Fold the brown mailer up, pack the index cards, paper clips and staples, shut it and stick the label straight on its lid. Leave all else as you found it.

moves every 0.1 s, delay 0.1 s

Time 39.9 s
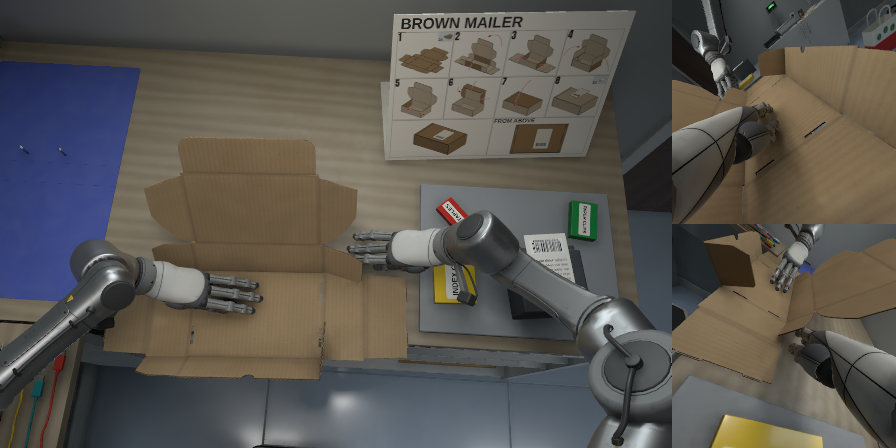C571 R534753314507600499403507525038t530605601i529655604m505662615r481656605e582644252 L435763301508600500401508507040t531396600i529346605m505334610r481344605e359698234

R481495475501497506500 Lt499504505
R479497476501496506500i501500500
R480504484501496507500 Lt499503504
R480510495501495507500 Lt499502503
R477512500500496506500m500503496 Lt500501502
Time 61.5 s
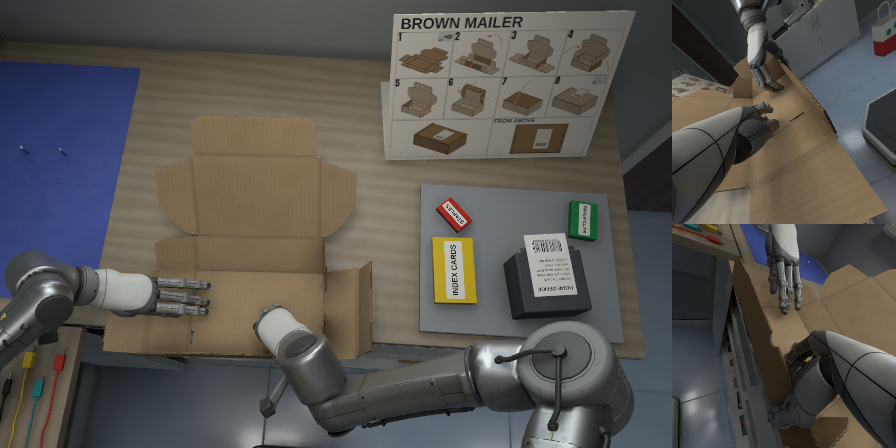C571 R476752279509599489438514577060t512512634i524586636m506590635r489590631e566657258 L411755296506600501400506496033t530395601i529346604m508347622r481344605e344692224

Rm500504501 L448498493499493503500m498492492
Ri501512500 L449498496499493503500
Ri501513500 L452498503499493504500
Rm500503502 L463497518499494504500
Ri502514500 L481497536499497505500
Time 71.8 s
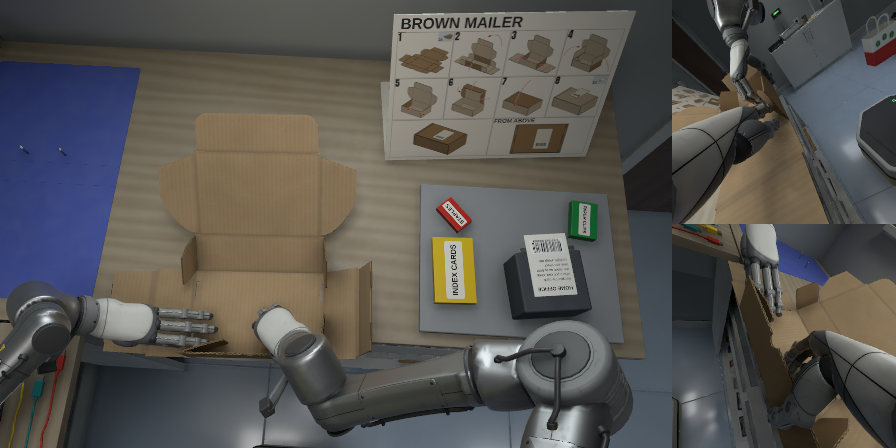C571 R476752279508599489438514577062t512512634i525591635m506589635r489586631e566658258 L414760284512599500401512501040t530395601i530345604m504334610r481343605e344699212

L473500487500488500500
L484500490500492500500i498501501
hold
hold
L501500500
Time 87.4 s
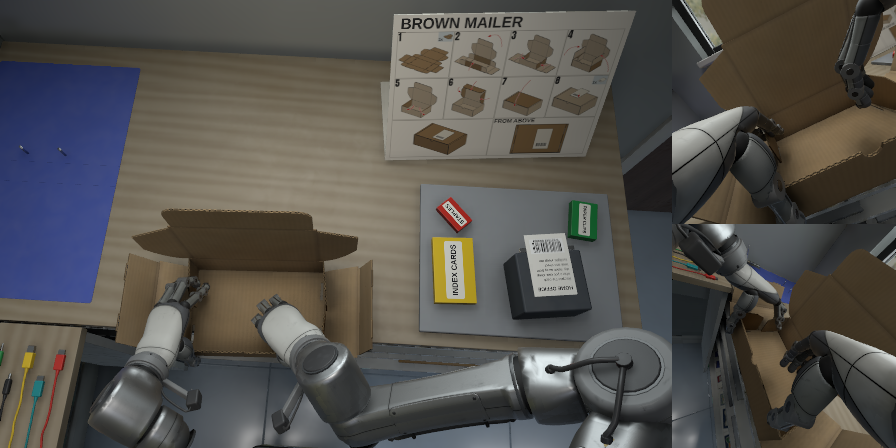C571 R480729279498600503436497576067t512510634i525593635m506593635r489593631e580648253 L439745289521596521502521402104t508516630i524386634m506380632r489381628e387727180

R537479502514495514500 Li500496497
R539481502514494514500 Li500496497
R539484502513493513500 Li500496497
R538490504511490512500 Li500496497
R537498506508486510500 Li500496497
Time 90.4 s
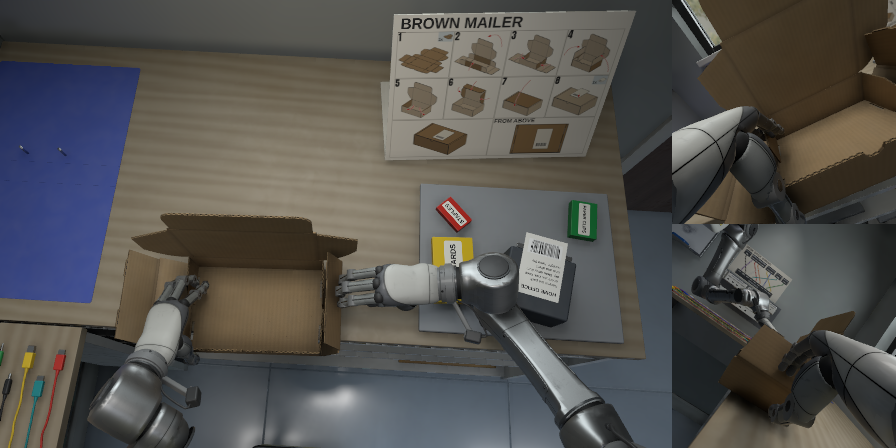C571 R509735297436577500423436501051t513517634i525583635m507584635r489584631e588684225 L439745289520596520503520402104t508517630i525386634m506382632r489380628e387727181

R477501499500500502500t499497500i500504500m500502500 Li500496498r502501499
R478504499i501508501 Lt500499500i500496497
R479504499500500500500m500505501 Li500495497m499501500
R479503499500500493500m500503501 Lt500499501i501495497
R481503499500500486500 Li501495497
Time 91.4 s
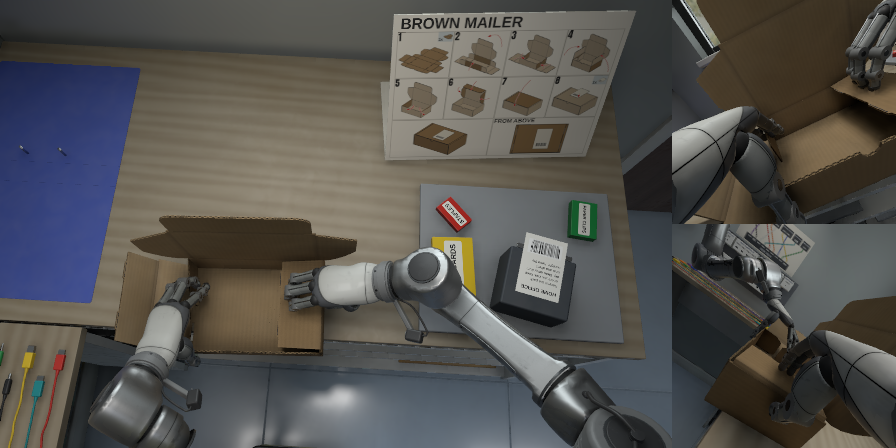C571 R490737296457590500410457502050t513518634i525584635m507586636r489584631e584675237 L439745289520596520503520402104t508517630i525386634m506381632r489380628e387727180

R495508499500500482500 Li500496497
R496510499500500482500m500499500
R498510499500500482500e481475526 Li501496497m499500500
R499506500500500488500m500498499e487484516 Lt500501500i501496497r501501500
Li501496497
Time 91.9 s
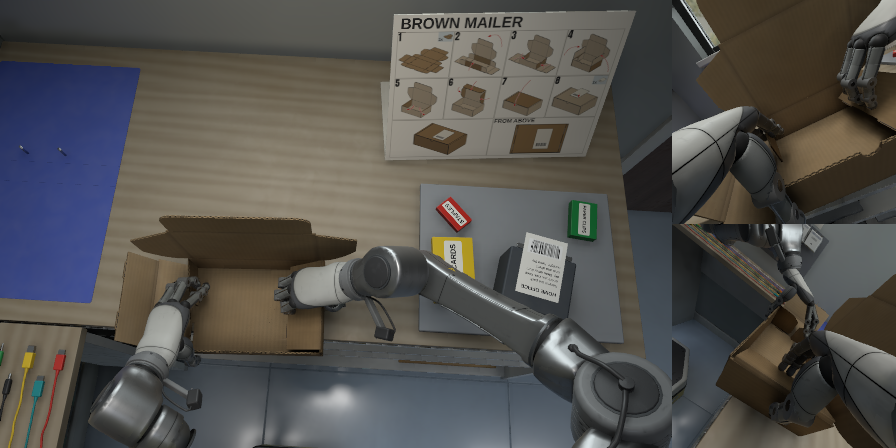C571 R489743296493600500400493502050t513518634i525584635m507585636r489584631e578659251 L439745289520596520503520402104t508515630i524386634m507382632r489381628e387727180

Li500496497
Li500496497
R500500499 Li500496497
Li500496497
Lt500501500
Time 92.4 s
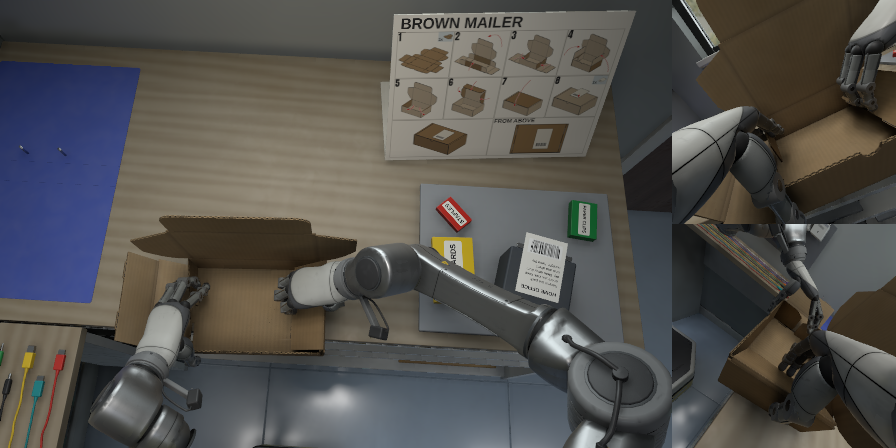C571 R489744296496600500400496502050t513518634i525584635m507584635r489584631e577657252 L439745289520596520503520402104t508516630i524386634m507381632r489381628e387727181

L499500500500500503500t500502499i501491495m499499499r501500500
Rt500500501 L498501504500501510500t500503498i501492496m499497498r501498499
L497501506500501516500t500503498i501493496m499497498r501498498
L498500503500500518500i500496497m499498498r501498498
R499500500t500501500 L500495500501500516500i500496497m499499499
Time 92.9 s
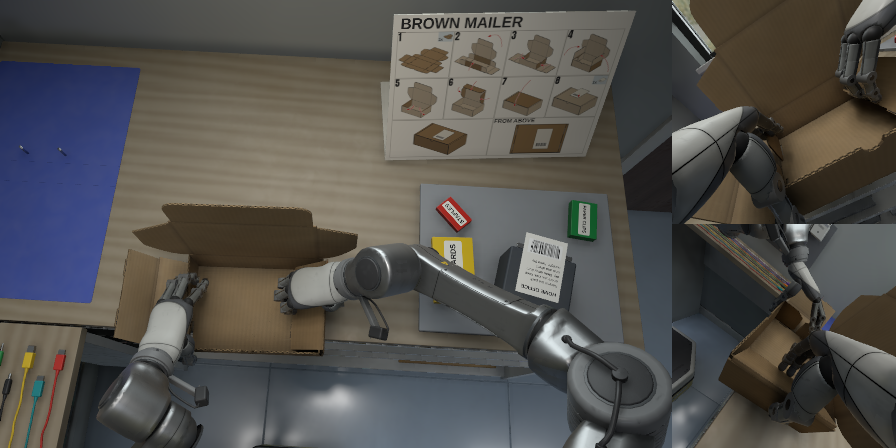C571 R489744296496600500400496502050t513517635i525584635m507584635r489584631e577658252 L438746290508598520499520402104t508519628i525383633m506379630r489379627e388727184

Rm499500500 L501488499i500496497
R499499500 L499481498499502501500i500496497
L496476495497506495500t500499500i500496497
Rt500502499 L493474492496509491500i500496497m501501501r499500501
R499500500 L492473491496510489500i501496497
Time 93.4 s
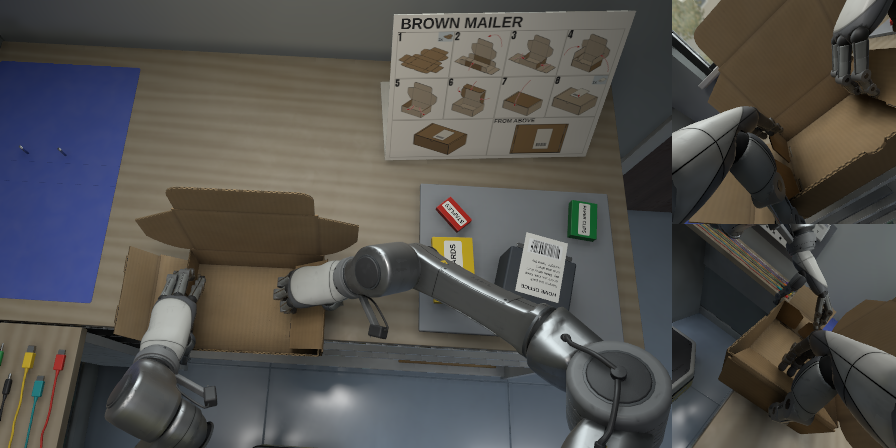C571 R489744297496600500400496502051t513517635i525584635m506584635r489584631e577658252 L437739290498598519493519402104t508520627i524383633m505378629r490378626e388726189

L493472492495511489500i501496497
R500499500m501499501 L494472492495511489500i501496497e473491513
R500499500 L495477493496509491500t500500501i500496497
L497487495498505495500i500496497
Li500496497
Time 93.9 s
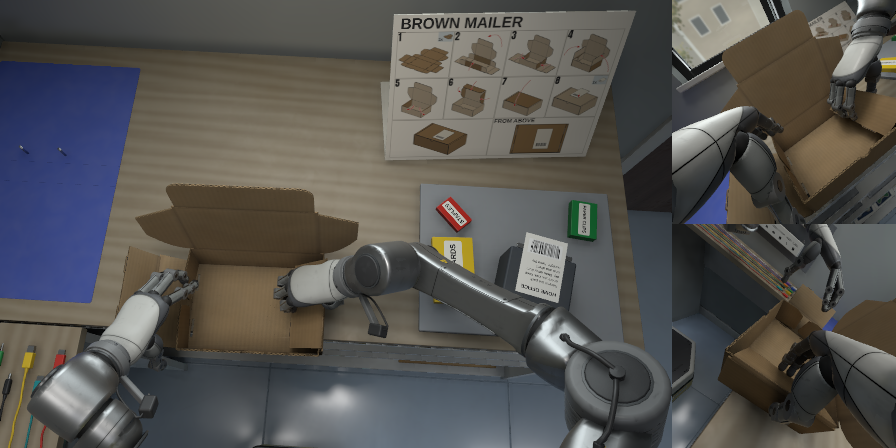C571 R489744297496600500400496502050t513518634i525584635m507584636r489584631e576658252 L435725285519598510478514404104t508519628i525383633m506379630r489378627e376723193

Rm500499499 Li500496497
Li500496497
Rm500498499 Li500496497
L499500499i501496497
L498500498i501496497
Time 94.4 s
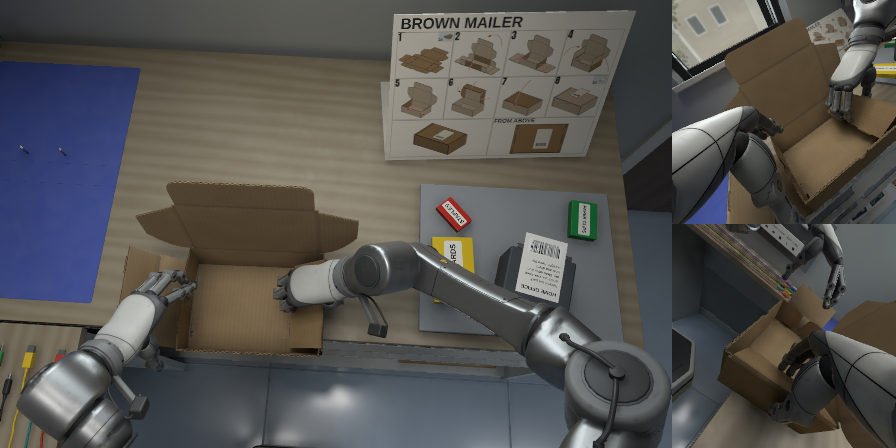C571 R489744297496600500400496502050t513518634i525584635m507584635r489584631e576658252 L435724285520597509476514404104t508519628i524383633m506379630r489378627e375722193

Li501496497
Li500496497
Li500496497
Li500496497
Ri500499500r500499500 L500500499500501500500t500497501i500499499m500501500r500502501
R500504499500501499500t500500501i500495500m500499500r500495500 L505499499499505502500t501494503i500509502m500504502r500506503
R500511499500501498500 L512498498499510504500t501491505i500512502m500508505r500509505
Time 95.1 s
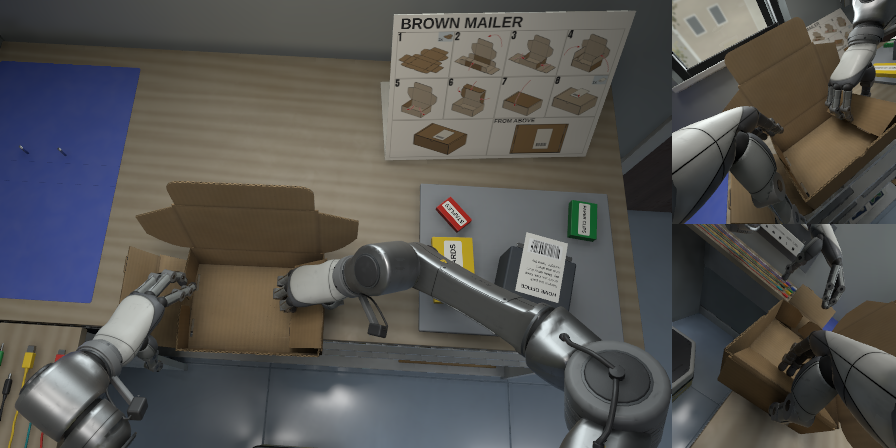C571 R489744297497600500400497502050t513518634i525583635m507584635r489584631e576658252 L434724285520598509475514404104t508518629i524385634m506379630r489379627e374722193

R500514500500500496500t500508499m500498499r500496500 L516498498499514505500t501490504i501511500m500510504r500510503
R501514500500500494500t500508499m500499500 L516498498499515506500t502489503i501507499m500511503r500511502
R501513499500500493500t501508499i499497500m500497500r500497500 L516498498498515506500t502489501i500506499m500511501r500511500
R501512498500500493500t500506499i499496499m500497500 L516498497498515505500t501493500i500508500m500510500r500510500
R502509498500499493500t500507499i499493499m500497500r500498500 L516497497499514505500t498512495i500510500m500510500r500510500
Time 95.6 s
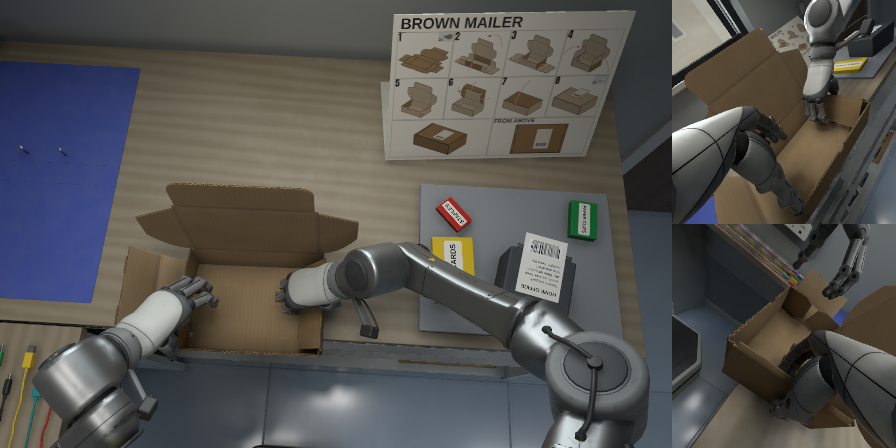C571 R489751297505600499400505503042t514522634i525580636m507581635r489579631e572658255 L442724284511599502450507414086t510501635i525402635m506395635r489396631e371719204

R503507498500500494500t500509499i500495499m500497500r500497499 L517497498499514505500t498512497i500510500m500510500r500510500
Rt500509499i500496500m500497500r500495499 L517497498498514505500t499506500i500505500m500511500r500511500
R503503499500500498500t500511498i500495499 L517498497498515505500t501495502i500505500m500511500r500511500
R504503499500500500500t500512498i500493500m500497500r500496499 L517498497499515505500t501490502i500504500m500505500r500505500
R504503499500500501500t500513497i500492499m500497499 L517498498499514505500t502490501m500505500r500504500
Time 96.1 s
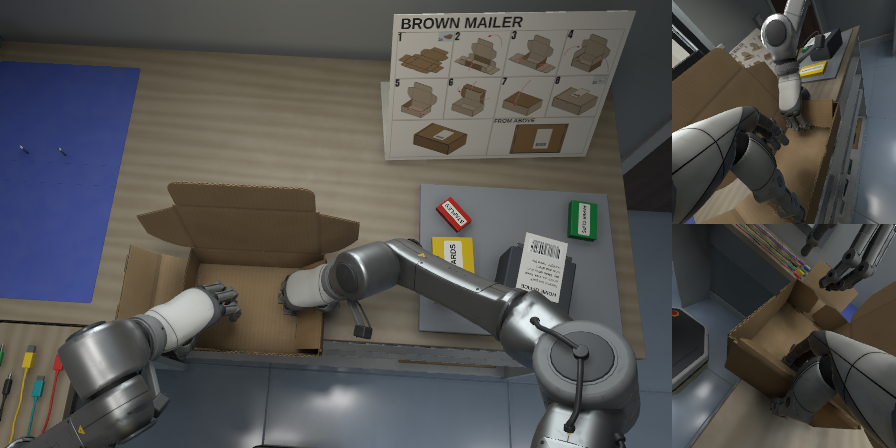C571 R490752297512599499401512503036t514525634i525577635m507577635r489579632e569655258 L451723282501600498428499430079t509508634i525414635m506412635r489413631e371714218

R503503498500500502500t500514497i499492499m500497499r500495499 L517498498498514505500t502491500m500504500
R502503498500500504500t500515497i499492499m500497500 L517498497498514506500t502491500
R502503498501500505500t500516497i499491499m500498500 L517498497499514506500t502490500
R502503498501500506500t500517496m500498500 L517497497499514505500t502490500
R503502499501500506500t500519495i499490498m500498499r500494499 L516498497498515505500t502489500
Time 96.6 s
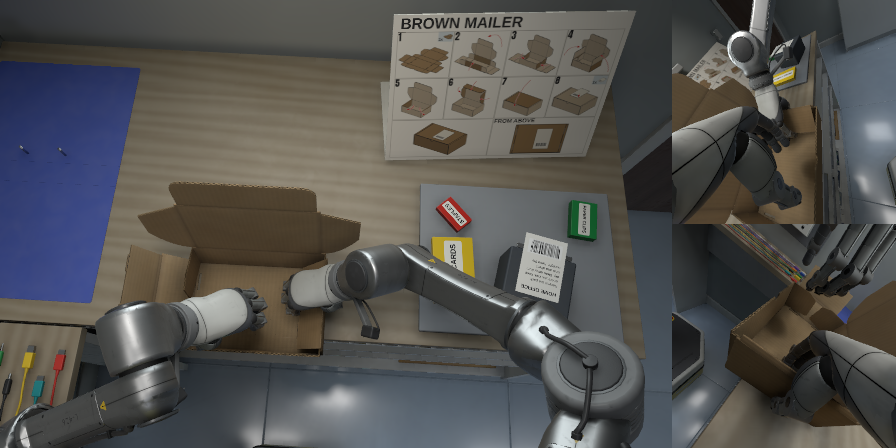C571 R490753297505600499400505503032t515526634i525575635m507572634r489579632e572659255 L459723281489599497413489451060t512492634i525416635m506416635r489415631e375709231

R503503499501500506500t500520495i499489498 L516498497498515505500t500493500i500505500m500502500
R504503499501500506500t500521495i499488498r500493498 L517498497499514505500t500499500i500501500m500499500
R504503498501500506500t500522495m500498500 L517498498499514505500t500499500i500499500m500499500
R504503498501500506500t500523494i499487498 L517498498498514505500t500498500
R505503499501500506500t500524493i499486497m500498499 L516498497498514505500i500499500
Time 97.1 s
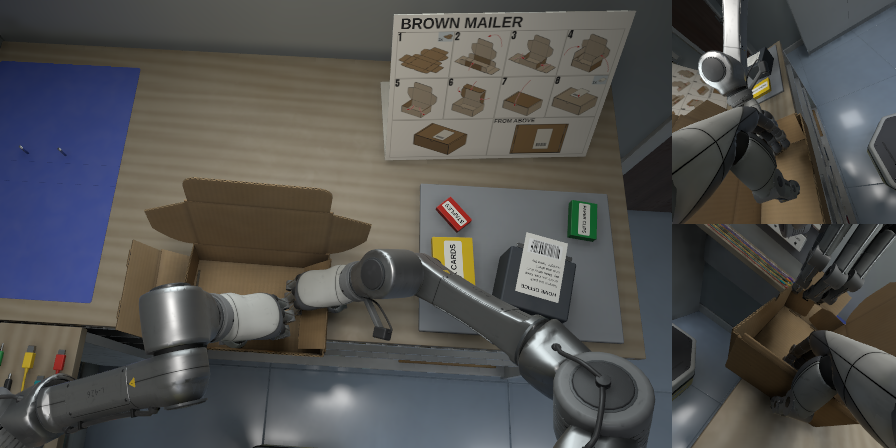C571 R491752297495600499400495503031t515526634i524576635m507571634r489579632e576665250 L468722280478598499405479477052t513484634i525417635m506416635r489415631e382703242

R505504498501500506500t500525493m500498499 L511498497499510503500
R505504498501500506500t500525493i499485497m500497499r500492498
R504504498501500506500t499526492i499484497 L500499499500500500500
R504505498501500506500t499527492
R505505499501500506500t499528491i499483496
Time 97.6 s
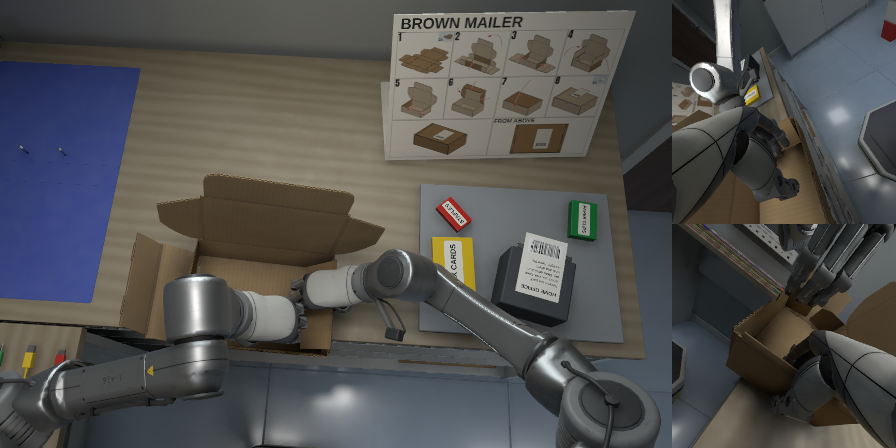C571 R492752297485599499401485503030t515527634i524576635m507571634r488579632e579670245 L471722280474597500404475488050t513482634i525416635m506416635r489415631e386699248

R505505499501500506500t499528491i499482496m500496499
R505506498t499529490r501491498
Rt499530490i499480496m499495498
Rt499530489i499479495
R502505498t499531489r500490497
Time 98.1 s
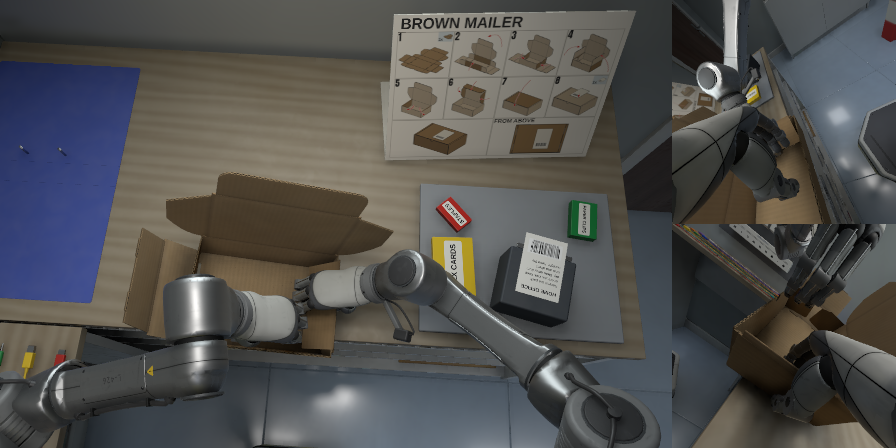C571 R493752297478598499403478503029t515529633i524577635m506571634r489580632e580675241 L471722280474597500404475488050t513482634i525416635m506416635r489415631e386700248

Rt499532489i499478495m500494498
Rt499533488r500489497
Rt499534487i499477494
Rt499535486 L501499500
Rt499536486i498476494
Rt499537485m500493497
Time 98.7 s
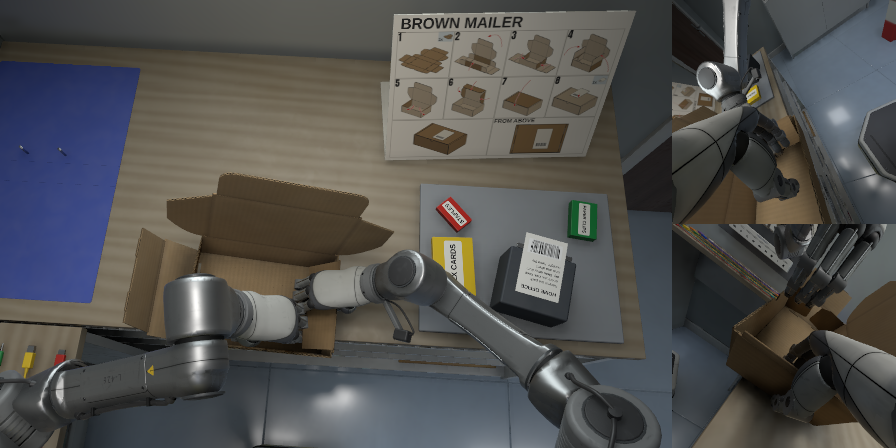C571 R493752297478598500403478503029t515529633i525577634m506570634r489580632e580674241 L471721280474597500404475488050t513482634i525416635m506416635r489415631e386699248

Rt499537485i498475493
Rt499538484r500489497 L500500499
Rt499538484
Rt499538484
R502505499501500501500t499537484
R502505499501500503500t499537484
R502505498501500505500t498537484
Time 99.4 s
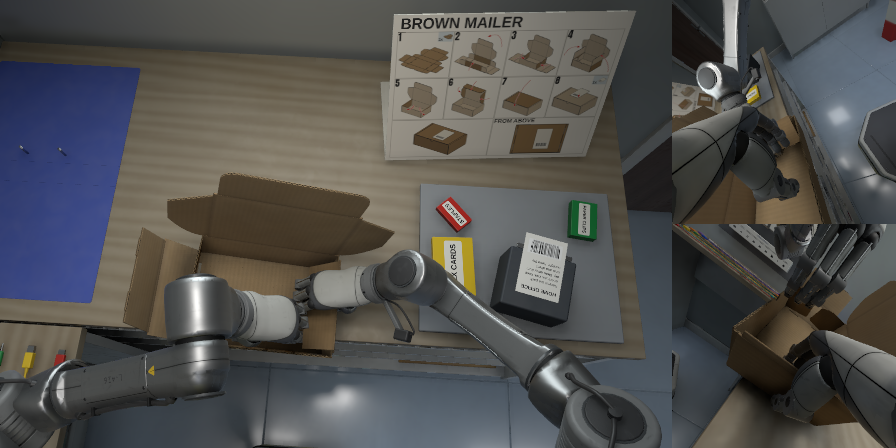C571 R493752297478597499403478503028t515529633i525577634m507570633r489579632e580675241 L471722280474597500404475488050t513482634i525416635m506416635r489415631e386700248

R503505498501500506500t498537485
R502505498502499506500t498537485r500489497
R502505499502500505500t498537485
R501505499501500504500t498538485
R501505499t498537485
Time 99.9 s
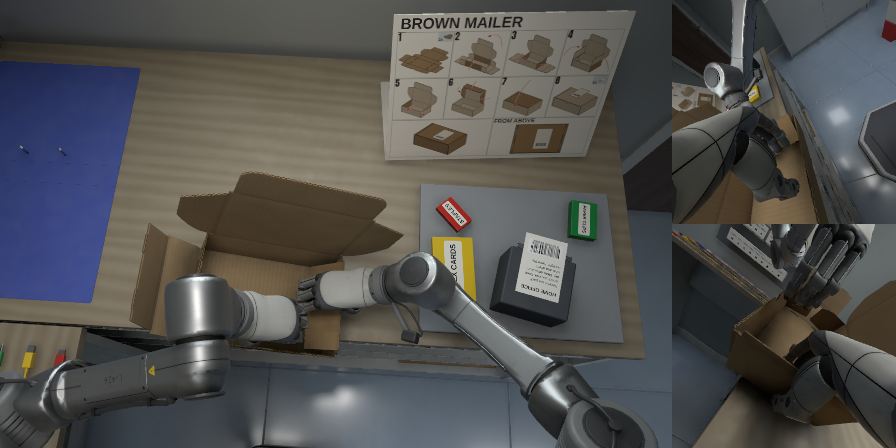C571 R494752297469595500405469503028t515529633i525577634m507570633r489579631e580679237 L471722280474597500404475488050t513482634i525416635m506416635r489415631e386700248

Rt497538485i498476494
Rt497537485
Rt497537485
R500505499501500501500t497537485
R501505499501500503500t497537485
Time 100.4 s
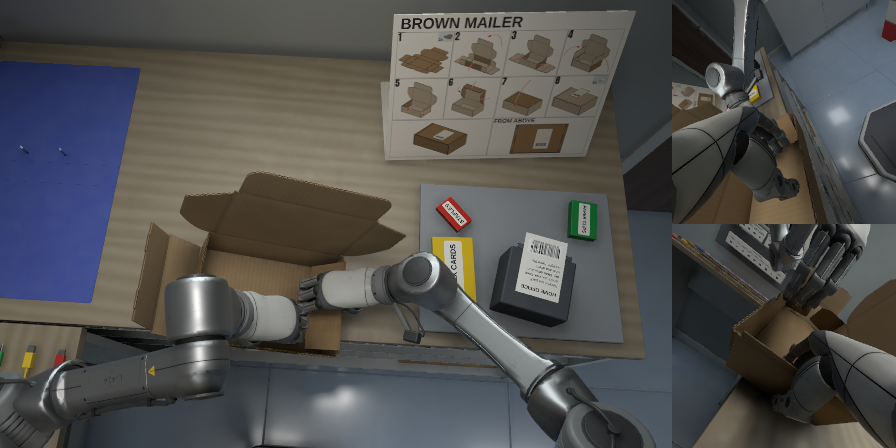C571 R494752297467594500406467503028t515529633i525576634m507570633r489579631e580680237 L471722280474597500404475488050t513482634i525416635m506416635r489415631e386699248

R501504498501500505500t497537485
R501504498501500506500t496537485
R501505499501500506500t496537485
R501505499501500505500t496537485
R500505499501500504500t496537485
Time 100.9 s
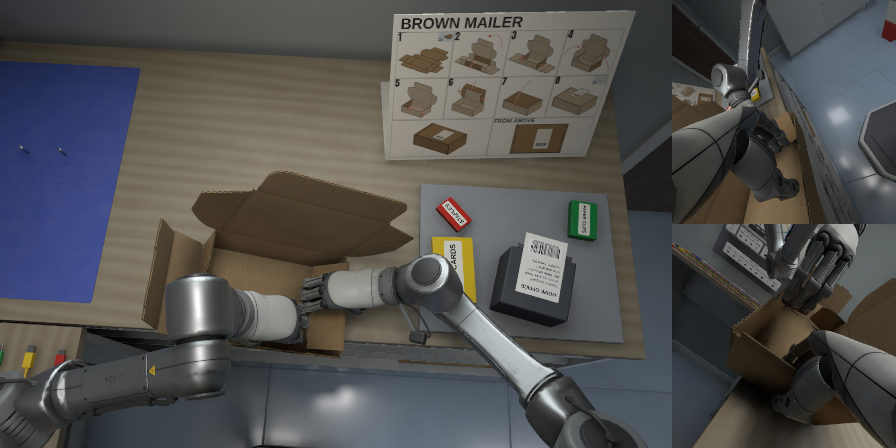C571 R494752297459591500409459503028t515529633i525576634m507570633r489579631e580684234 L472722280474597500404475488050t513482634i525416635m506416635r489415631e386699248

R500505499501500503500t496537485
Rt496537485
R499505499t495537485
Rt495537485
R498505501501500498500t495537485 L502501502
R497505506501500492500t495537485r500489497 L508504507
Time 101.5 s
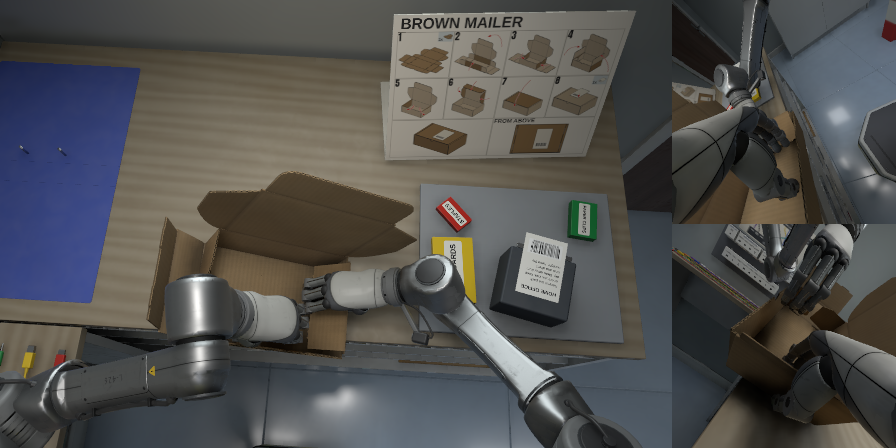C571 R495752297456590500410456502028t515529633i525576634m507570633r489579631e580685233 L472722280474597500404475488050t513482634i525416635m506416635r489415631e386699248

R496504512501500488500t495537485 L513506512
R497504516501500486500t495537485 L515507514
R497503517501500485500t494537485i498477494 L516507515
R497503516500500485500t494537485i498481496r501490497 L516507514
R497502515500500485500t494538484i498485498m500498500 L515507513
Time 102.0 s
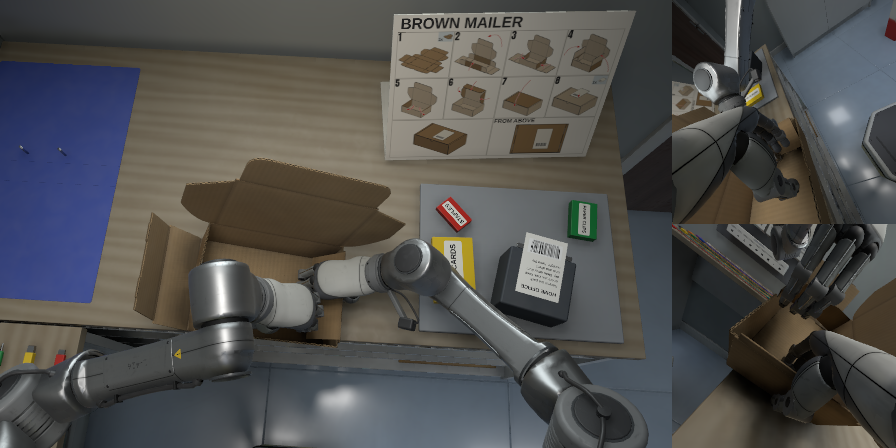C571 R494752303477597500403477502023t515529633i525570632m506566632r489575630e577675243 L478725286474597500404474488050t513482634i525416635m506416635r489415631e393698251

R497502514500500485500t494538484i498486498m500499500r500492498 L515507513
R498502513501500487500t494538484 L512506511
R499501508t494539483 L507503506
R500501502t494539483i499487498
Rt494539483
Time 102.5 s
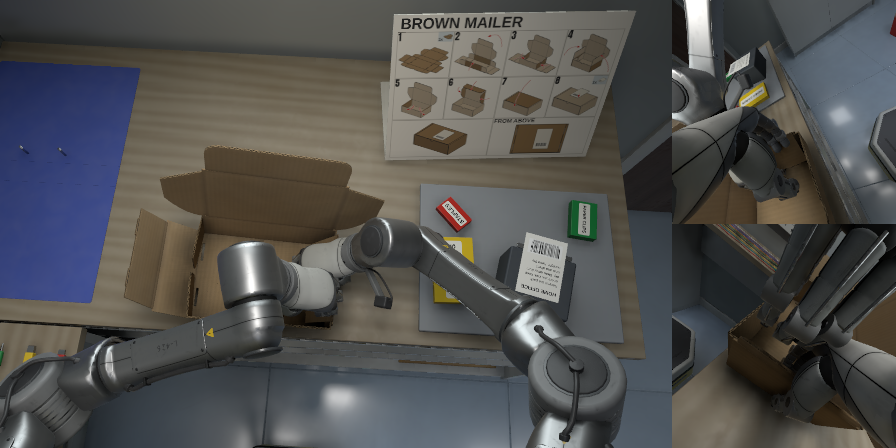C571 R494753309500600499400500503023t515529633i525569632m506566632r489575630e569664255 L485728292474597500404474488050t513482634i525416635m506416635r489415631e400696253

Rt494539483
Rt494539483
Rt493539483
Rt493539483i499488499 L498499499
Rt493539483
Rt493539483
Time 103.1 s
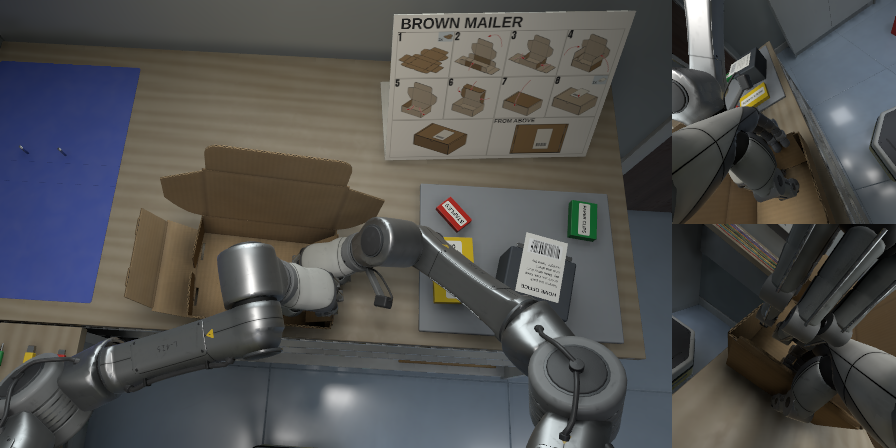C571 R494753309500600499400500503023t515529633i525569632m507566632r489575630e569665254 L485728292474597500404475488050t513482634i525416635m506416635r489415631e399697253

Rt493539483
Rt493539483
Rt493539483 L498500500
Rt493539483 L482500500500501500500
Rt493539483 L462500501500502500500e471503492
Rt493539483 L453505503500502500500
Rt493539483 L455512504500502500500
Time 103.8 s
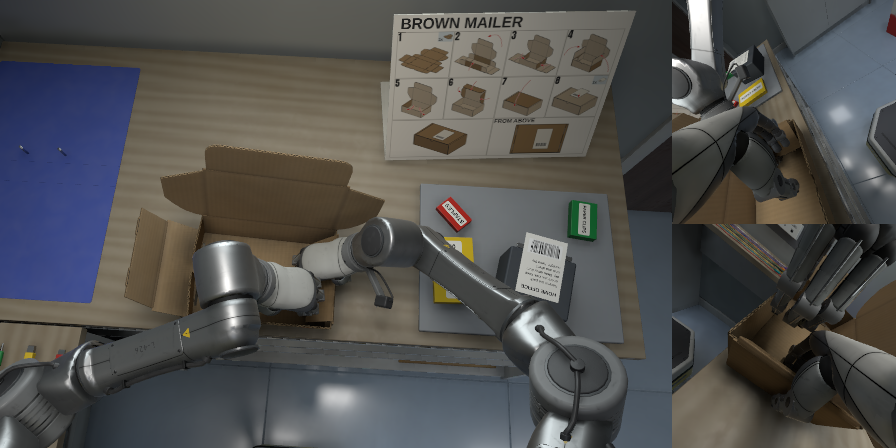C571 R494753309500600499400500503023t515529633i525569632m507566632r489575630e569665254 L475729293474597501404475489050t513482634i525416635m506416635r489415631e393697252

Rt493539483i499489499 L468523507
Rt493539482 L482533511
Rt493539482 L492534510
Rt493539483 L496528506
Rt493539483 L498522502
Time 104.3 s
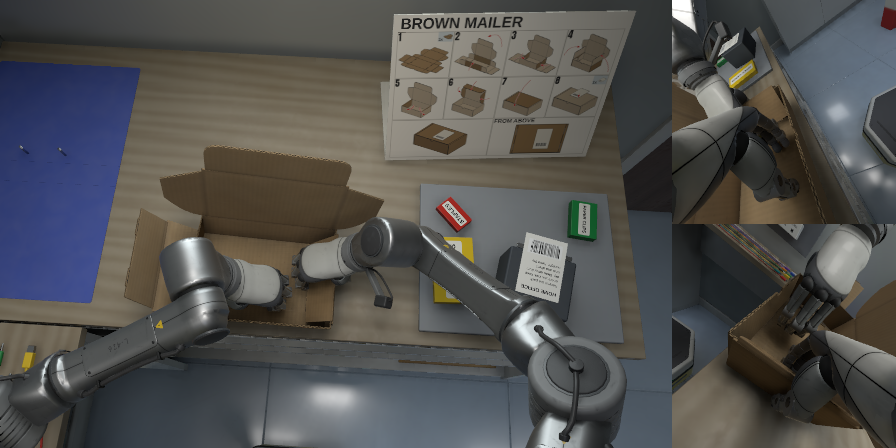C571 R494753309500600499400500503023t515529633i525569632m507566632r489575630e569665254 L463743297474597501404474491050t513482634i525416635m506416635r489415631e382700246

Rt493539483 L499516500
Rt493539483i499489500 L500513499
Rt493539483m500498499r500491497 L499514499
R501499500500500504500t493538483 L499512499
R501498499501500508500t493537484 Li500497501
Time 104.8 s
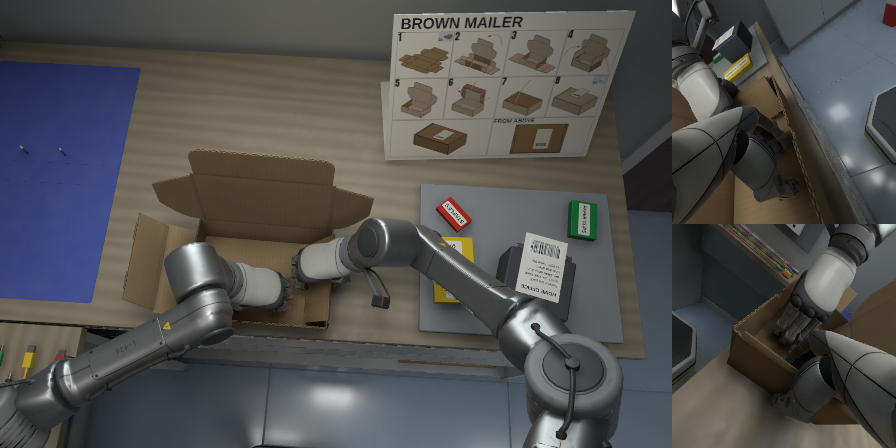C571 R494753309503600499400503503022t515530633i525570632m507567632r489576630e568664255 L463750298476597501403476491048t513482634i525419635m506417635r489415631e383702244

R502497499501499510500t493537484 Li500495502
R502497499501499511500t493537484 L498507498
R502497499501499512500t493538484i499487499 Li500494502
R502496499501499513500t493538485i499486499 Li501492501m501498500
R502496499501499513500t493538484
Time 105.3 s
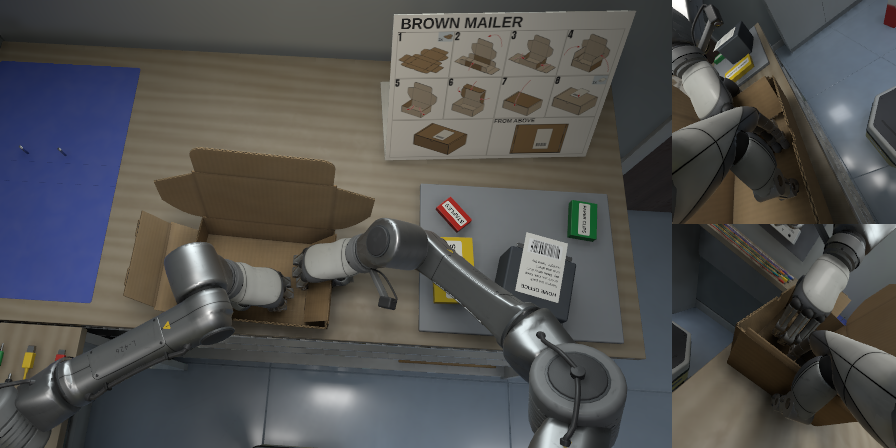C571 R494753309496600499400496503025t515529632i525572632m507568632r489577631e570667253 L463750298476597501403477491048t513482634i524420635m506417635r489415631e383702244

R502496499502500513500t493538484i499483497 Li501491501
R502496499502499511500t493538485i499482497m500495498r501488496 Li501491501m500499501
Rt493538485 Li501490502
R501496499501499508500t493537485
Rt493537485 Li502489501
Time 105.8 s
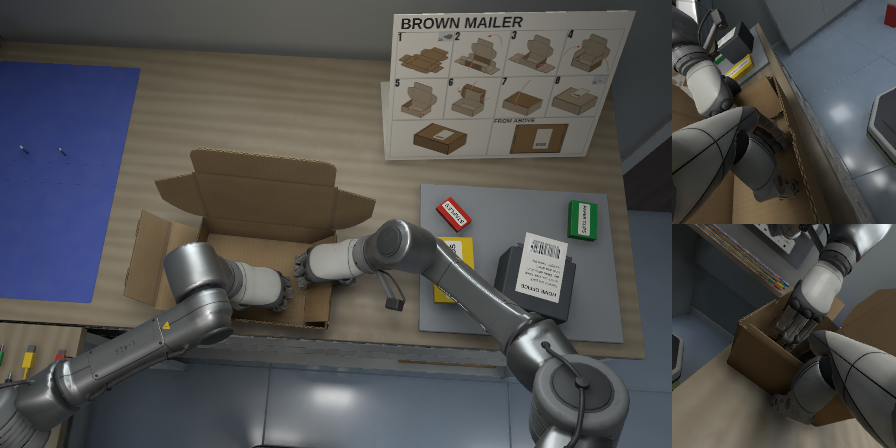C571 R494753309489599500401489503027t515529632i525575634m507569633r489579631e571671250 L463750298477597502403477491049t513482634i524419635m507416635r489415631e383702244

Rt495532488i499483497m500495498r500491498 Li502489501
R500496499501500505500t496514496i499492499m500498499r500495499 Li502489501
R498497499501501501500t500501500i500498500m500499500r500499500
R496497499501501499500t500501500i499498499m500499500r500500499 Lm499501500
R496498499500502498500t500502500m500500499 Li501492500
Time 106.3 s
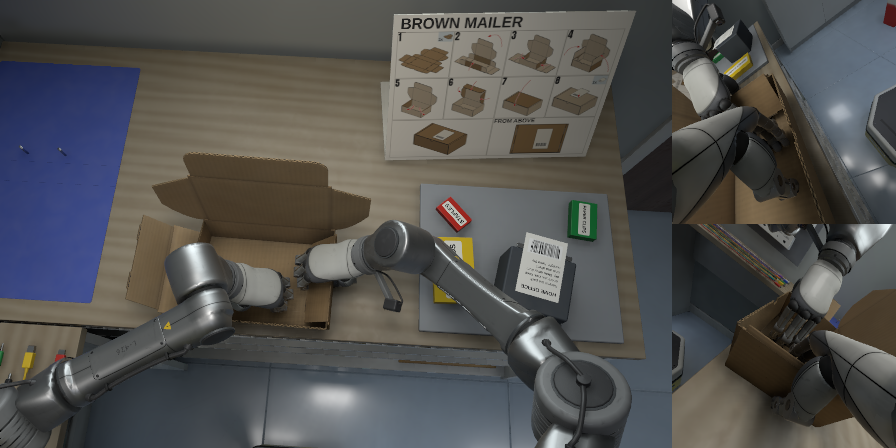C571 R494753309492600500400492505033t514525632i526578635m507570634r489580632e571669250 L463751298476597501403476491051t513482634i525415636m507415636r489415631e383702243

R497498499500502496500m500500499
R497499499500502494500t500502501i500502501m500503502r499500500 Li501493500
R498499499500502496500t501509500i500499501m500501502 L499499498500501501500
Rt501518497i499495500m499498500r500498500 L500494497500502501500i501494500
Rt502521495i499494499m499496499 L505493496502506498500
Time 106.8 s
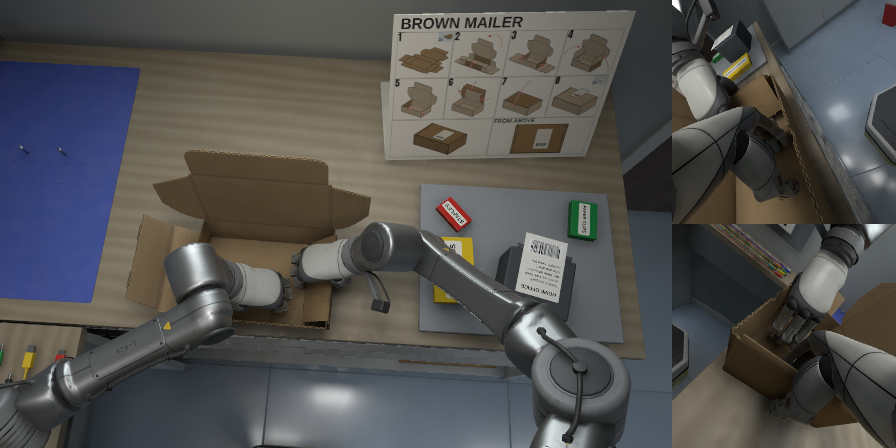C571 R493753309500600499400500509036t514522634i525576634m507572634r489581631e570664254 L463751298476597501403476491052t513482634i525413636m506416636r489415631e383702244

Rt501515497i499495500m500498500r500498500 L510496495503510495500i499504500
Rt500509498i500497500m500500501 L511501494503511494500i499507500
Rt500506499i500499500m500501501r500499500 L511504495503509494500
Rt500504499i499500500m500501500 L508506496502506496500
Rt500504499i500501500m500502500 L506507498
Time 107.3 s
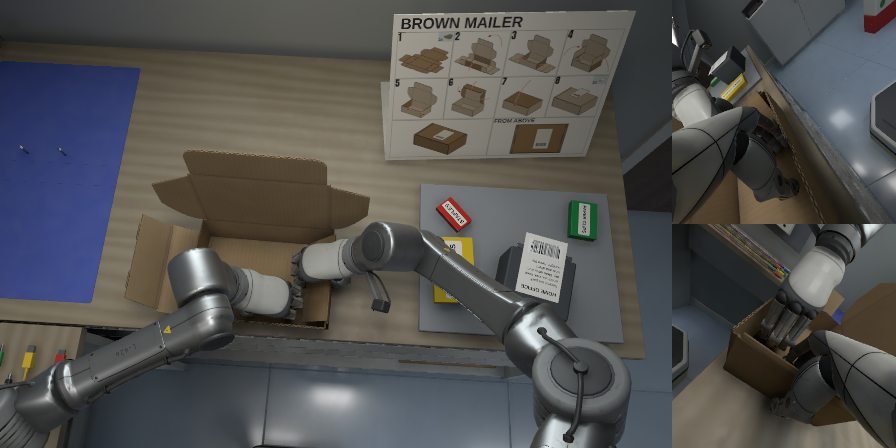C571 R493753309499600499400499509034t514524634i525577635m506570635r489581631e570664254 L468751296485598509401484506050t513482634i525415636m506416636r489415631e382702243

Rt500503500i500502501 L503505499
Rt500503500
R499500499t500505499i500501500
Rt500504499i500502500 Li500496500
Rt500503499 L499502499
R499501499t500501500i500500501r500499500 Li500495501
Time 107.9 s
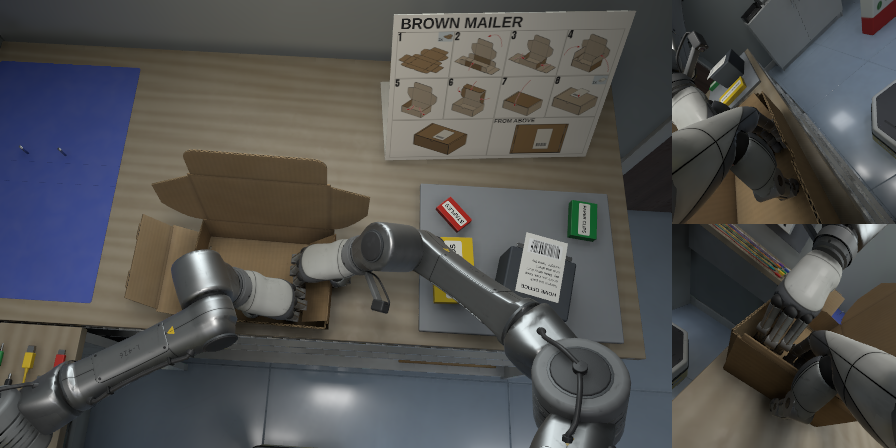C571 R493753309500600499400500509035t514523634i525577635m506572634r489581632e570664254 L470752296486599510401485508049t513482634i525419635m506416636r489415631e383703243

Rt500500501r500501500
R499502500i500501500m500501500 Li500494501
R498502501t500500499i500502500m500502500r500502500
R497502502t500500499i500503500 Li500493501
R496501503t500499500i500505501m500504501r500503500
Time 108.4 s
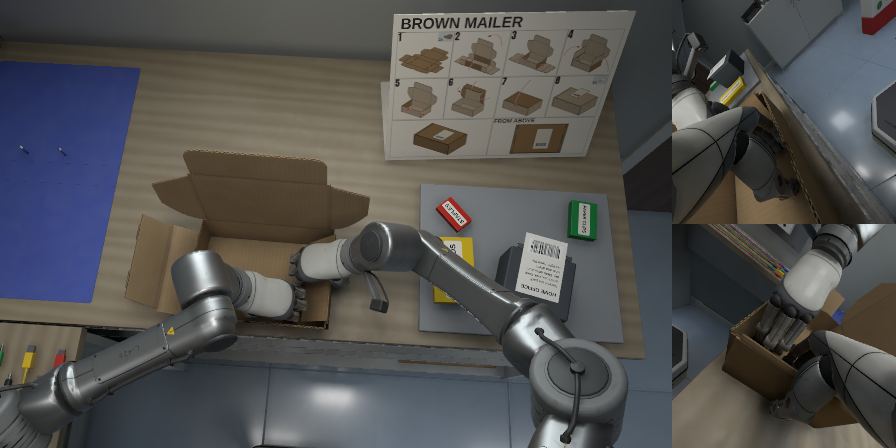C571 R493753309499600499400500509038t514520634i525576634m506572634r489582632e569665254 L470752296486599510401485507049t513482634i525419635m506416636r489415631e383703243

R496501503t499496500i500511501m500510501r500506500
R496501503t499493500i500517501m500518501r500508500 Li500492500m501500499
R496501502t499491499i500520500m500521500r500509500
R497501502t499492499i500518500m500518500r500505500 Li500491501
R498500501i500512500m500513500r500501500 Li501492501
